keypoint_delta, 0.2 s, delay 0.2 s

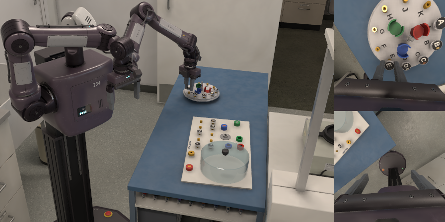R -147 736 1308, 0 100 0, -71 0 -71, 110. L 133 1008 1945, 0 100 0, 77 0 -64, 24. Base. Camera 1952, 1 51 86, 100 -1 0

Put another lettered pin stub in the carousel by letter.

R500500500 L500514500482500515518500486 B500500500
